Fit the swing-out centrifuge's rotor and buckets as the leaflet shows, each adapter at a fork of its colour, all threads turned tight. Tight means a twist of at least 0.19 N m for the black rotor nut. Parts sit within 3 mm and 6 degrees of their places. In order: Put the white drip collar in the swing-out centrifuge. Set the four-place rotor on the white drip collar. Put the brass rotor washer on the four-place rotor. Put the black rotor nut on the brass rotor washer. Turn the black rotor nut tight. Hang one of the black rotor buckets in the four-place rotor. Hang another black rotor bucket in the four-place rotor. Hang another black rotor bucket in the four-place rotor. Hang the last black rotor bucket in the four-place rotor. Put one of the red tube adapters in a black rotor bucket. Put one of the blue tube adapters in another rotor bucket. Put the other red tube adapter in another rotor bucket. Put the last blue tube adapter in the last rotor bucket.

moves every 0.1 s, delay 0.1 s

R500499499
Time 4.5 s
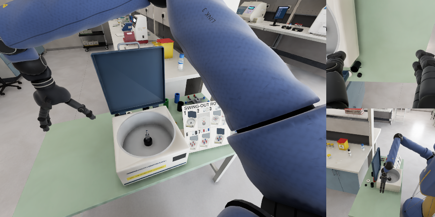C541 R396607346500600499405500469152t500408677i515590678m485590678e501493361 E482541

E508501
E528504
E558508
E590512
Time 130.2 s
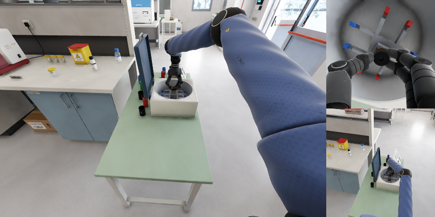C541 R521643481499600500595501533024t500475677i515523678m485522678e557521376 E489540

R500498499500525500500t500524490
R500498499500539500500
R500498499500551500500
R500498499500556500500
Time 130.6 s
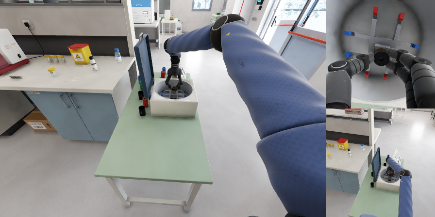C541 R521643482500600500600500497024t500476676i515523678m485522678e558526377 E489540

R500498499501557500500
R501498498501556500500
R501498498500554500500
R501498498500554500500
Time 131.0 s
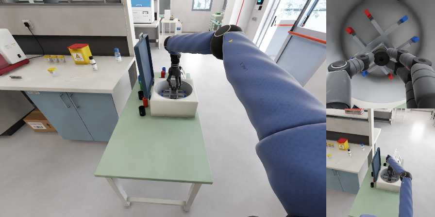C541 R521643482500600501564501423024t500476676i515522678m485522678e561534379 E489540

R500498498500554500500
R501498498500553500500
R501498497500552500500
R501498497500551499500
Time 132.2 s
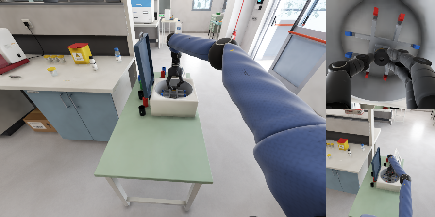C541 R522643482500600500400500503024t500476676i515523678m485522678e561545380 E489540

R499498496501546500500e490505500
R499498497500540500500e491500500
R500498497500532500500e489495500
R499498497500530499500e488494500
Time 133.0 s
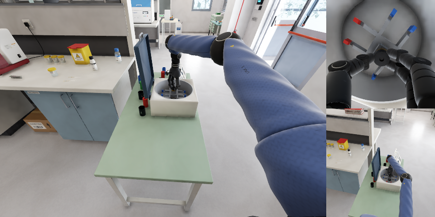C541 R521643481499600499460500592024t500476676i515522678m485524678e562539380 E489540

R501498499501522499500t500523491i500485494m500477492e490504501
R502498499501513500500
R503498499500505500500i500489495m500476491
hold
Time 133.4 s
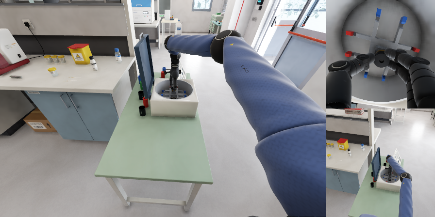C541 R521643481500600500489500599022t500477676i515518677m485525679e562537379 E489540

hold
Rt500517494i500492497m500481494
Rt500506498i500497499m500493498
Rt500499500i500501500m500501500
Rt500498500i500502500m500502500
Rt500497500i500503500m500503500
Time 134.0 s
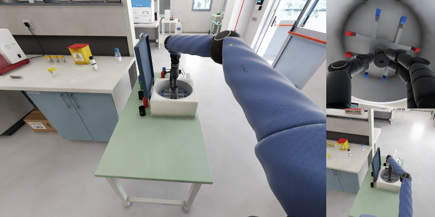C541 R521643481500600499489501599024t500476676i515519677m485526679e561538380 E489540

Rt500496500i500504500m500504500
Rt500493500i500510500m500505500
Rt500495500i500509500m500502500
R499498497i500509500m500500499
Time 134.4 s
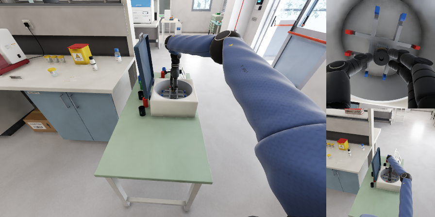C541 R522643482500600499490500600035t500471677i515526678m485530679e561538380 E489540

Ri500503500
Ri500499500
hold
hold
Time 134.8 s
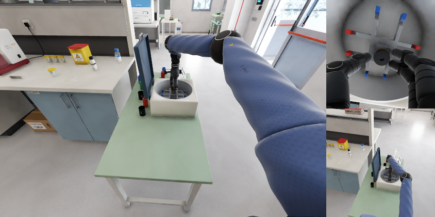C541 R521643481500600500490500600041t500468677i515532678m485530678e561538380 E489540

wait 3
R499498497
hold
hold
R500498498
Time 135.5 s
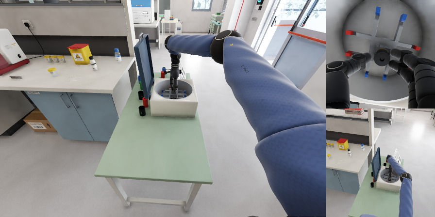C541 R521643481500600500490500600040t500468677i515531678m485530678e561537380 E489540

hold
R500493498
R499484498
R498477494t500492500i500509500m500509500
R497477488501501500500t500490500i500510500m500511500e506486498
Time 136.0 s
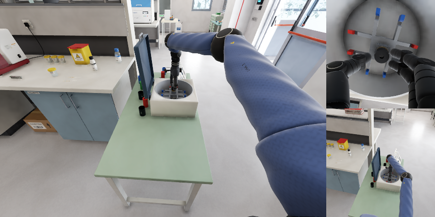C541 R521639481500600500490500600041t500467677i515531678m485531678e561536379 E489540

R495480478
R491482465502499500500
R486486455503498500500e539473489
R483491450503499500500i500501500e532475489
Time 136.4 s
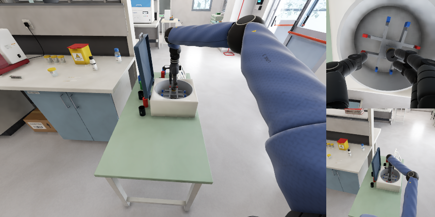C541 R518631470500600503490497599060t500458677i515540678m485541678e574526376 E489540

R480494448502499500500e527486491
R479497448501498500500e522495494
R477498450501498500500e515498496
R475500451501497499500e508498497
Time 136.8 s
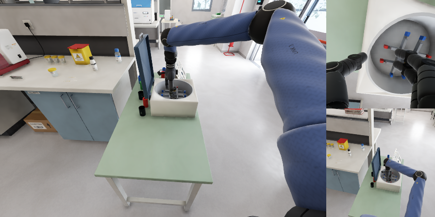C541 R510629448501600508488493599060t500458677i515541678m485541678e588517372 E489540

R471500452500497499500e499497499
R467501454500497499500
R463502459499497498500
R459503463498496497500e470500507
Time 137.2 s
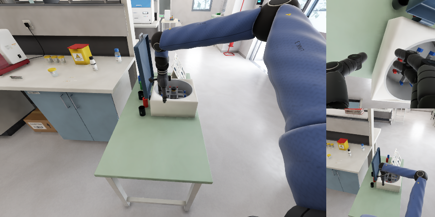C541 R498629428502599510483491598061t500458677i515541678m485541678e589514371 E489540

R454504469498496497500e456490505
R451504475498496497500e446485503
R449505482497496496500e440494504
R448506489496497496500e437505505
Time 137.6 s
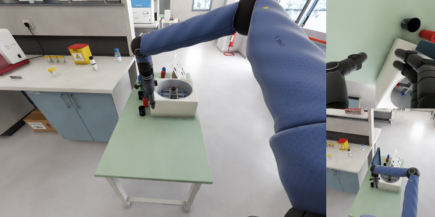C541 R478632416507599508477494597061t500458677i515541678m485541678e571510373 E489540

R448508499496499496500e433512504
R450509509497500495500e430515501
R457510519497503496500e429512496
R468510528498506496500e434511492
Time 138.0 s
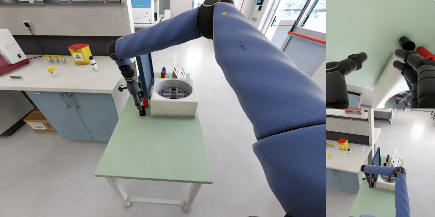C541 R457636417514599501476502597061t500458677i515541678m485541678e542513373 E489540

R482511537501510497500e445521495
R493515544503513497500e455531497
R503520544503513498500e464536499
R509524537503512498500
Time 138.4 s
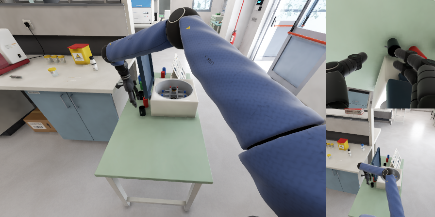C541 R450643434519598498492504600061t500458677i515541678m485541678e518521371 E489540

R511524525504509498500
R509521513503505499500
R506514504
R503506500
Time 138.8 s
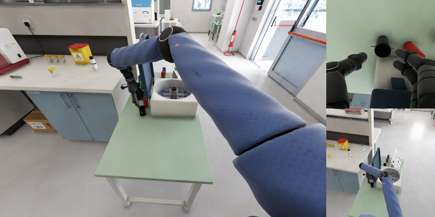C541 R454653444520598497503502600061t500458677i515541678m485541678e511533371 E489540

hold
hold
hold
hold
R501499500
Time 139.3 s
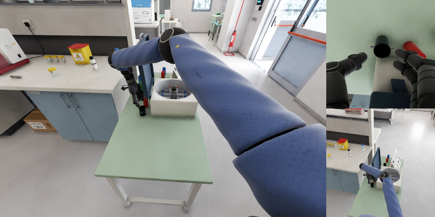C541 R454654444520598498503501600061t500458677i515541678m485541678e512534371 E489540

hold
hold
hold
R502507499500499499500
R504516500500497499500
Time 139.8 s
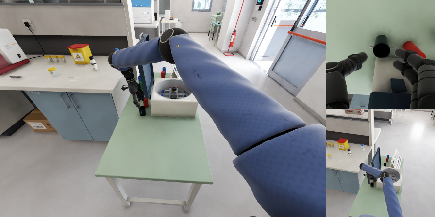C541 R454654444520598498503501600061t500458677i515541678m485541678e512534371 E489540

R505521500
R505521499500499500500
R504518498
R503514498
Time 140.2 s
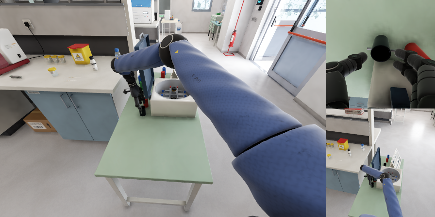C541 R456663445521598498500501600061t500458677i515541678m485541678e512540372 E489540

R502508498
hold
hold
hold
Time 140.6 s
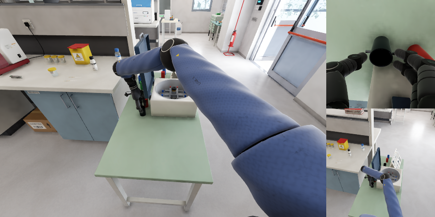C541 R457667445521598499500501600061t500458677i515541678m485541678e513543373 E489540

hold
Rt500505500i500495500m500495500
hold
Rt500505500i500495500m500495500
Rt500505500i500495500m500495500
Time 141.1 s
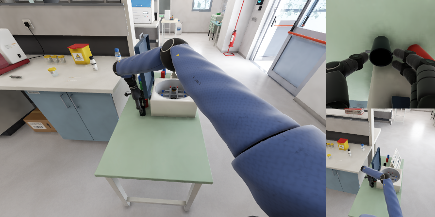C541 R457667445521598499500501600053t500462677i515537678m485538678e513542373 E489540

Rt500505500i500495500m500495500
Rt500505500i500495500m500495500
Rt500500499i500501500m500495500
Rt500499500m500495500
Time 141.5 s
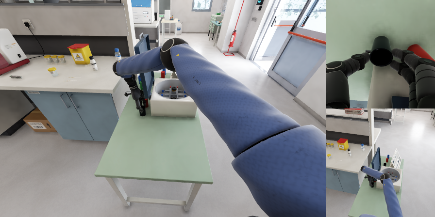C541 R457667445521598499500501600045t500465677i515534678m485532678e513542373 E489540

Rm500495500
Rt500504499i500497499m500499499
Rt500511497i500492498m500495498
Rt500516496i500488498m500491498
R499496499t500515496i500488498m500490497e494502498
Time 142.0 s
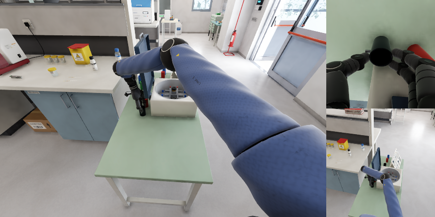C541 R457667445521598499500501600044t500465676i515534678m485530678e513542373 E489540

R498493499m500489497e492499497
R497488499t500514496i500487497
R497485498
R497483499i500488497
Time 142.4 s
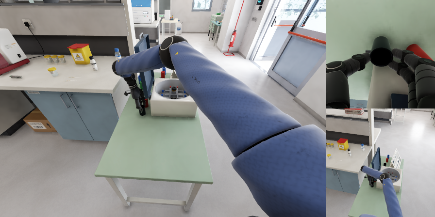C541 R457664445521598499500501600042t500467676i515534678m485529678e512540372 E489540

R497483499
R497486499
hold
hold
